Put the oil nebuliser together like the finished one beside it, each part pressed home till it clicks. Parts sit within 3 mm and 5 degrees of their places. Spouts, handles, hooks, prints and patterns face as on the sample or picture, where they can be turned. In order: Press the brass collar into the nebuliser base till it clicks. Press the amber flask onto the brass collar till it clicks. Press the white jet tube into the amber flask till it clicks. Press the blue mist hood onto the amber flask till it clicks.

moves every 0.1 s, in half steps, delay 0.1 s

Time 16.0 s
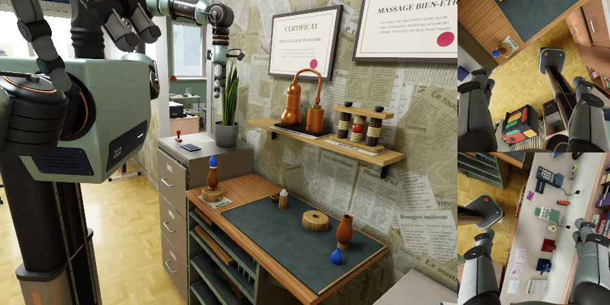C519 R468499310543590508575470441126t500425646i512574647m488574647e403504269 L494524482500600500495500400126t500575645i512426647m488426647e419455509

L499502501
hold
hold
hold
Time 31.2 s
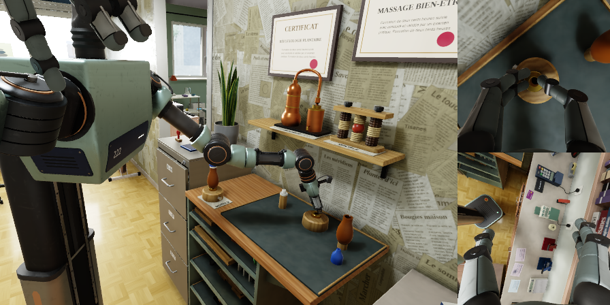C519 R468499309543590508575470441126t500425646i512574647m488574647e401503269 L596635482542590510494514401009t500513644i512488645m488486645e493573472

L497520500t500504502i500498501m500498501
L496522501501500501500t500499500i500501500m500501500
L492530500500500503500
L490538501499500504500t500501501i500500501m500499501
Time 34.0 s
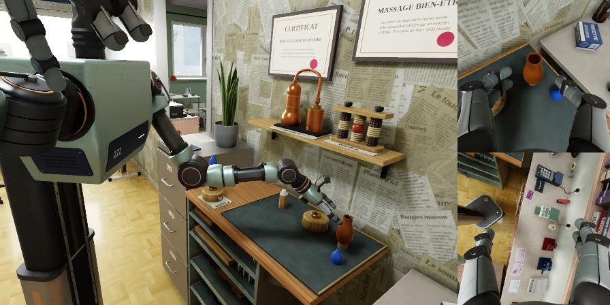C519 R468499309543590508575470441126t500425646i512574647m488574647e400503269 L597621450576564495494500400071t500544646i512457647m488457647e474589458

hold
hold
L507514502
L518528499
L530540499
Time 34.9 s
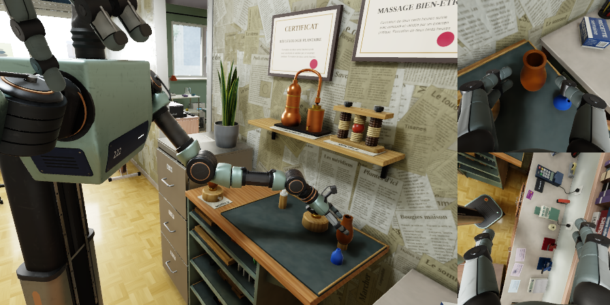C519 R468499309543590508575470441126t500425646i512574647m488574647e401503269 L606633449576565495494500400070t500544646i512457647m488457647e484582458

L513518499t500486498i500511499m500511499
L507512502t500497500i500503500m500503500
Lt500501500i500499500m500500499
Li500497500m500497500
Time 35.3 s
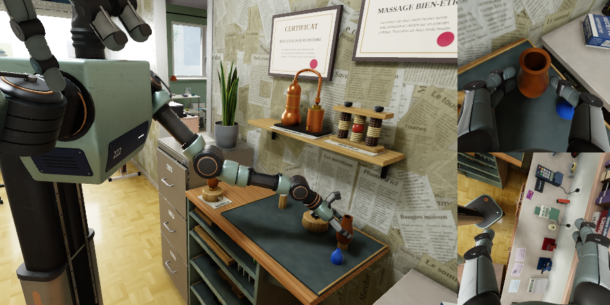C519 R468499309543590508575470441126t500425646i512574647m488574647e401503269 L609636449576565495494500400054t500535645i512464646m488464647e487579458

Lt500495500i500505500m500505500
Lt500495500i500505500m500505500
Lt500495500i500505500m500505500
Lt500495500i500505500m500505500
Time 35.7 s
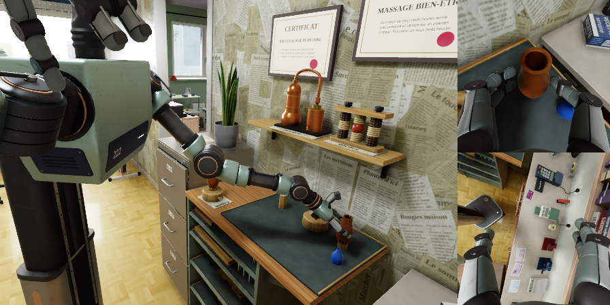C519 R468499309543590508575470441126t500425646i512574647m488574647e401503269 L609636449576565495494500400053t500535645i512465647m488465647e487579458

Li500505500m500505500
Lt500501500i500505500m500499500
Lt500501500i500505500
Lt500488497i500507498m500509498
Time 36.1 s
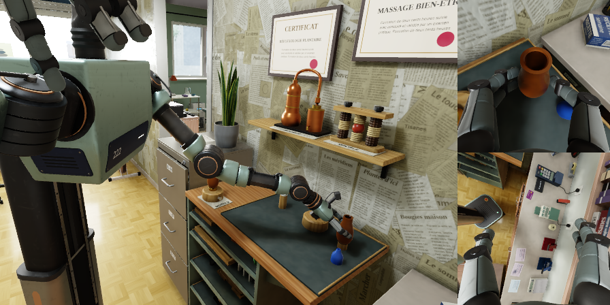C519 R468499309543590508575470441126t500425646i512574647m488574647e401503269 L609636449576565495494500400049t500535646i512470647m488466647e487579458

Lt500475493i500515496m500518496
Lt500467488i500522493m500524493
Lt500469489
Li500524492m500525493
hold
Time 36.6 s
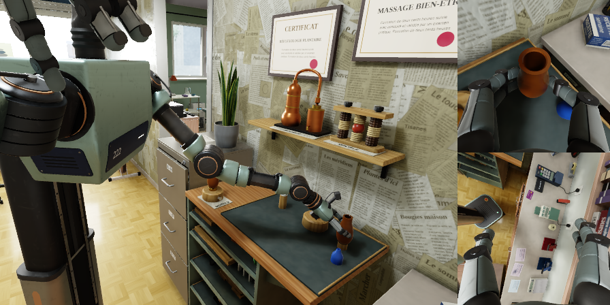C519 R468499309543590508575470441126t500425646i512574647m488574647e401503269 L609636449576565495494500400044t500531645i512471646m488468646e487579458

hold
L497484500
L497466503
L493444513501498499500
L485434528501496499500
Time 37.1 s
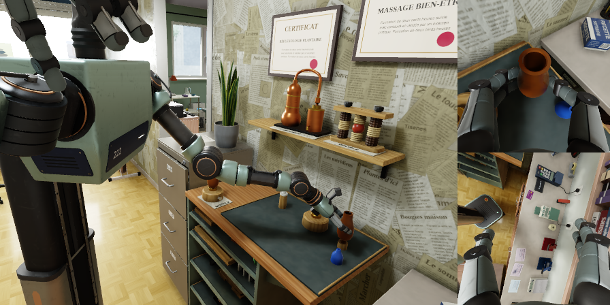C519 R468499309543590508575470441126t500425646i512574647m488574647e401503269 L608629450576565496495500400044t500531645i512471646m488468646e485582458

L477446553499492499500
L465466576499488499500
L461480589500488500500
L461486589500488500500
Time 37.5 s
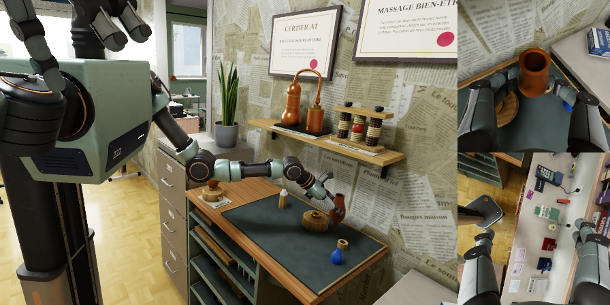C519 R468499309543590508575470441126t500425646i512574647m488574647e401503269 L602621462577564501501500400044t500531645i512471646m488468646e479586464

L462490584500488500500
L466494572500488500500
L477502553500490500500
L484510532
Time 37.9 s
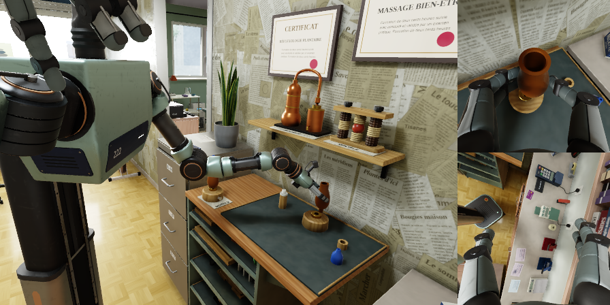C519 R468499309543590508575470441126t500425646i512574647m488574647e401503269 L595619481576564508511500401044t500531645i512471646m488468646e471590477

L493508515500498500500
hold
hold
hold
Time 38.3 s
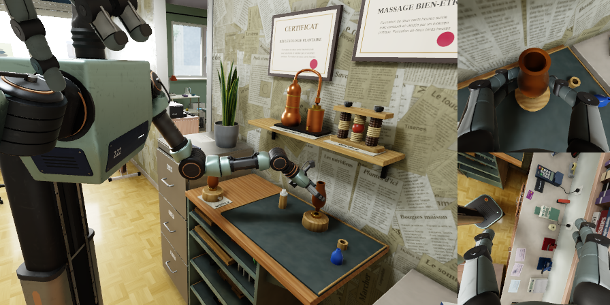C519 R468499309543590508575470441126t500425646i512574647m488574647e401503269 L594620483576564509512500401044t500531645i512471646m488468646e470590478

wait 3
L497512500t500462483i500531489m500531490
L497522500500500503500t500460481i500532488m500533489
L497526500i500533487m500533488
L500526500
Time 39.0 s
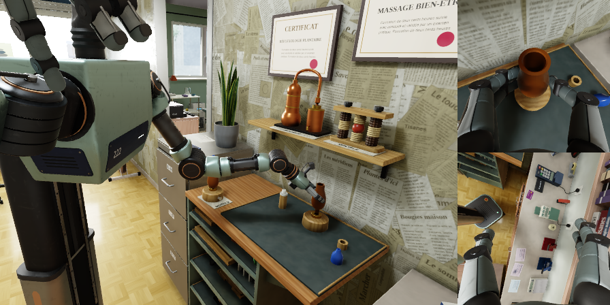C519 R468499309543590508575470441126t500425646i512574647m488574647e401503269 L594623483575565509512500401043t500530645i512471646m488469646e471590477

L497526500
L499520501
L497522503
L496524501500500503500
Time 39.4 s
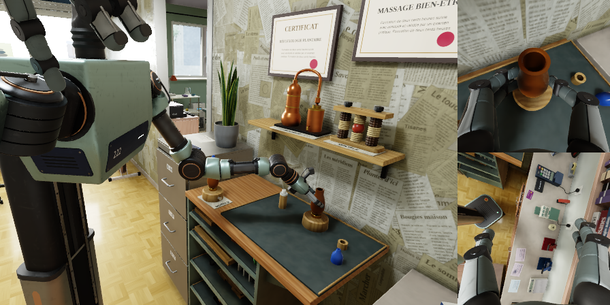C519 R468499309543590508575470441126t500425646i512574647m488574647e401503269 L594628483575565509512500401043t500530645i512471646m488469646e470590477

L493534501500498506500
L493542504498498507500
L491552506498500510500
L491558506497500511500
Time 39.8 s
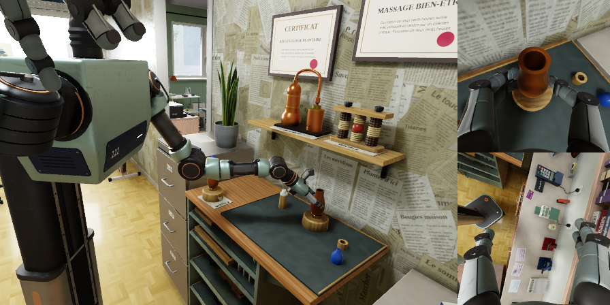C519 R467499309543590508574469441126t500425646i512574647m488574647e401503269 L594628482576565509512500401044t500530645i512471646m488468646e471590476

L491560506
hold
hold
L493530504498500507500t500468487i500525492m500526493
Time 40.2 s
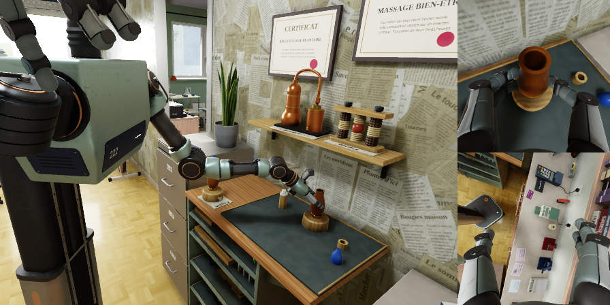C519 R466499309543590508574469441126t500425646i512574647m488574647e401504269 L594629482576565509511500401044t500530645i512471646m488469646e472589476

L497504503499500501500t500489497i500509498m500509498
L500500503t500501500i500499500m500499500
Lt500502500i500498500m500498500
Lt500503500i500497500m500497500
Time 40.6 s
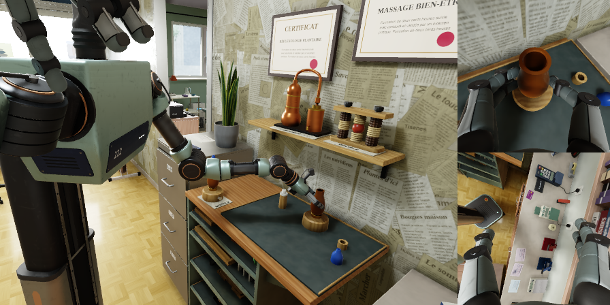C519 R468499309543590508575470441126t500425646i512574647m488574647e400503269 L594628483575565509511500401047t500533645i512470646m488467646e470590477

Lt500503500i500496500m500496500
Lt500505500i500493500m500495500
Lm500497500
Li500496500
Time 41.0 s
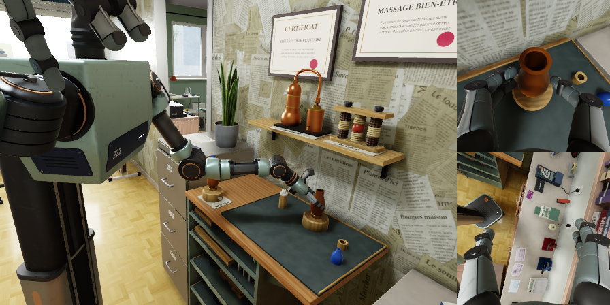C519 R468499309543590508575470441126t500425646i512574647m488574647e400503269 L594628483575566509511500401056t500537645i512465646m488463646e470590477

Lt500502501m500499501
hold
hold
hold
L484490498499498499500t500503500i500497500m500498500
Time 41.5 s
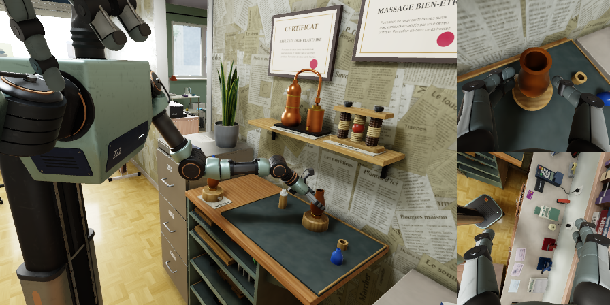C519 R468499309543590508575470441126t500425646i512574647m488574647e400503269 L594628483575566509511500401061t500540646i512462646m488461647e470590477

L466476500499496499500
L442464509497494497500t500502500m500498500
L423458524496490496500t500495500i500505500m500505500
L421472551493484493500t500489500i500509500m500505500
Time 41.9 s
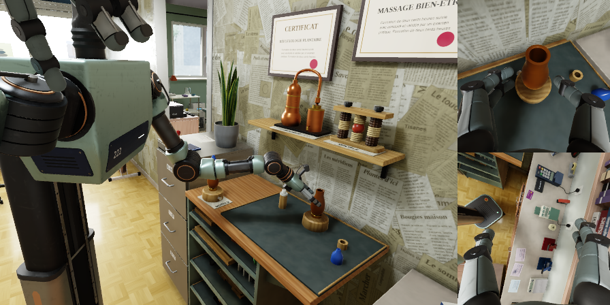C519 R468499309543590508575470441126t500425646i512574647m488574647e401503269 L587623483576565510514498401065t500542646i512460646m488460647e463593479

L427488574492482491500t500494500i500505500m500505500
L435500585492482491500t500495500i500505500m500505500
L441506591492480491500t500497500i500504500m500505500
L444512588490480493500t500496499i500503500m500503499
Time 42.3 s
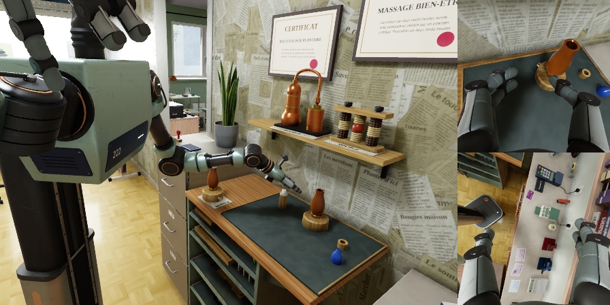C519 R467499309543590508575470441126t500425646i512574647m488574647e401503269 L571619498578561516526492404051t500534646i512466646m488465647e447593495

L449518577493482493500t500485496i500510498m500510498
L465526553496488496500t500495499i500503499m500504499
L481530529497494497500t500503501i500499501m500500501
L491520511m500497501
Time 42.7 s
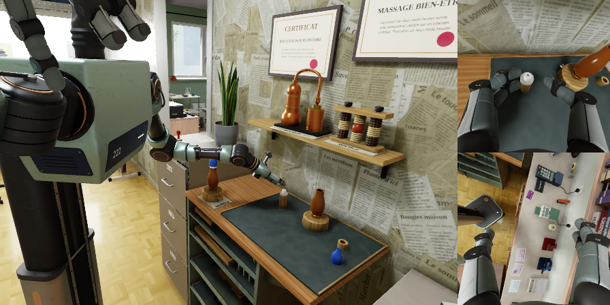C519 R467499309543590508575470441126t500425646i512574647m488574647e401503269 L560623515578558523538485409034t500524644i512473645m488473646e435585511

L499508501
Li500499500
hold
hold
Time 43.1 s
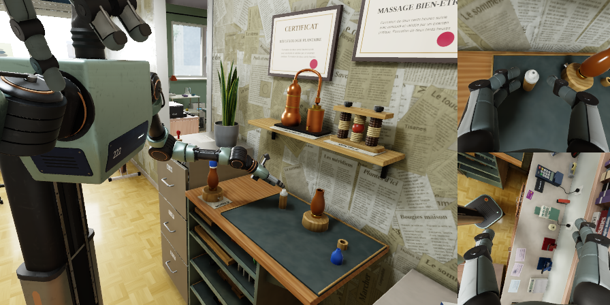C519 R468499309543590508575470441126t500425646i512574647m488574647e401503269 L560625515578558523538484409044t500531646i512470647m488470647e435585510

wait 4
L499502499
hold
hold
hold
L510514502
L520528503
L527538507
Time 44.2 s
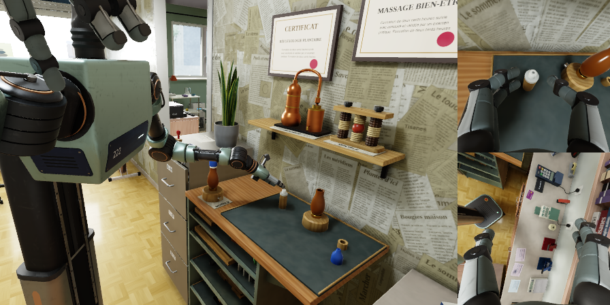C519 R467499309543590508575470441126t500425646i512574647m488574647e401503269 L561627515578558523538484409044t500531646i512470647m488470647e437587507

L530538508t500496500i500504500m500504500
L523532506t500495500i500505500m500505500
L515524504t500498500i500502500m500501500
Lt500496499i500503499m500503499
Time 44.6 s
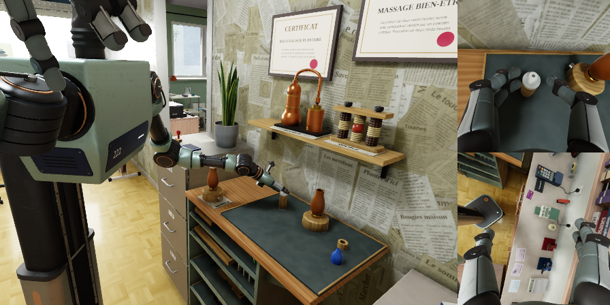C519 R468499309543590508575470441126t500425646i512574647m488574647e401503269 L566633517578558523538484409039t500528646i512472647m488473647e442589503

L500504500t500498500i500502500m500502500
Lt500495499i500504499m500504499
Lt500495499i500504499m500504499
Lt500495499i500504499m500505499
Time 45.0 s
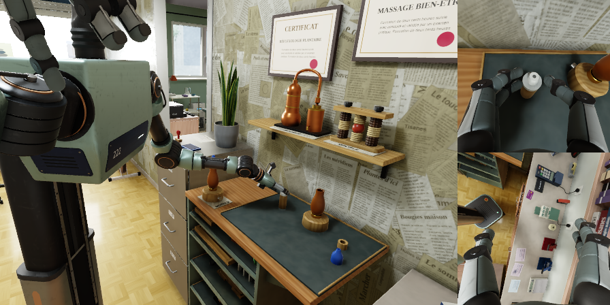C519 R467499309543590508575470441126t500425646i512574647m488574647e401503269 L567635517578558523538484409033t500525645i512475646m488474646e443590502

L500500500
Lt500498500i500502500m500505500
Lt500498500i500502500
Li500502500
Lt500498500i500502500m500505499
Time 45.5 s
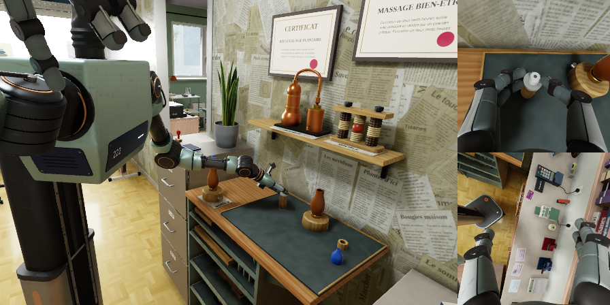C519 R467499309543590508575470441126t500425646i512574647m488574647e401503269 L567635517578558523539484409024t500519644i512480645m488476647e443590502

Li500502500m500506499
Lt500498500i500502500
Lm500506499
Li500502500m500507499
Lt500498499
hold
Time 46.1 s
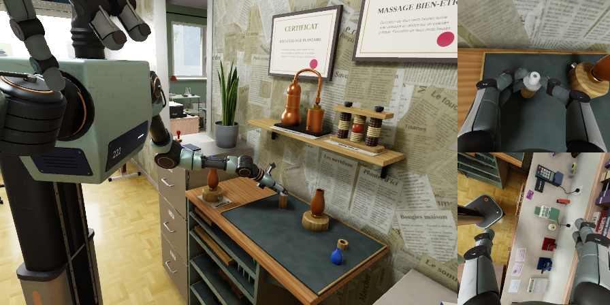C519 R467499309543590508575470441126t500425646i512574647m488574647e401503269 L567635517578558523539485409021t500517644i512483645m488477647e443590502

hold
Lt500499500
Lm500507498
hold
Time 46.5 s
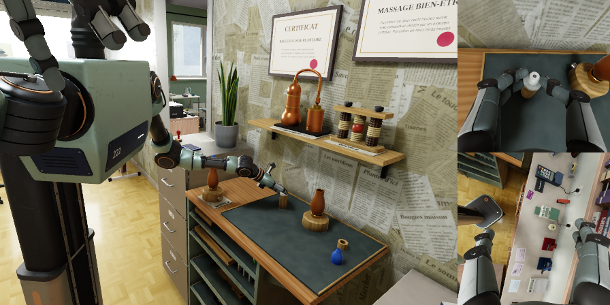C519 R467499309543590508575470441126t500425646i512574647m488574647e401503269 L567635517578558523539485409020t500517644i512484645m488477647e443590502

hold
hold
hold
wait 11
L503502500499498504500t500499500m500503499
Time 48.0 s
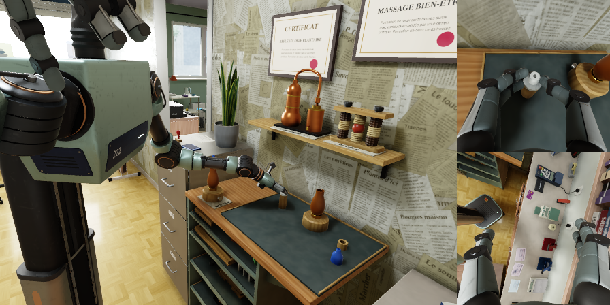C519 R467499309543590507575470441126t500425646i512574647m488574647e401503269 L567635517578558523539485409020t500517644i512484645m488477647e443590502

L506500500496498507500t500503501i500501501m500501500
L504500499497500506500i500502501
Li500503501m500501500
Li500504501m500501500
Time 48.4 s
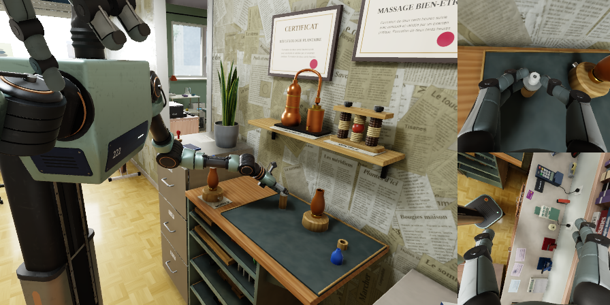C519 R467499309543590508575470441126t500425646i512574647m488574647e401503269 L567635517575561523540485410022t500519645i512485646m488476647e445589502

Li500504500
Li500505500
Li500506500
Li500505500
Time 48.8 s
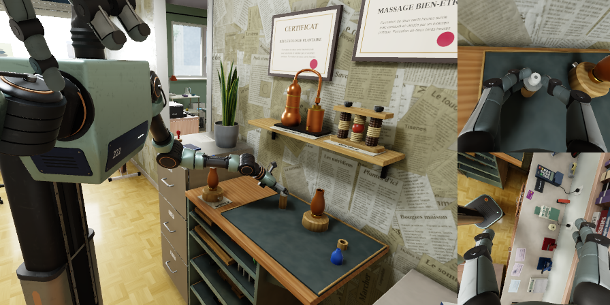C519 R467499309543590508575470441126t500425646i512574647m488574647e401503269 L567635517575561523540485410021t500520645i512489647m488476647e445589502

Li500501499
Lt500495499i500504498m500505499
Lt500493498m500506499
Lt500492498i500505498m500507498
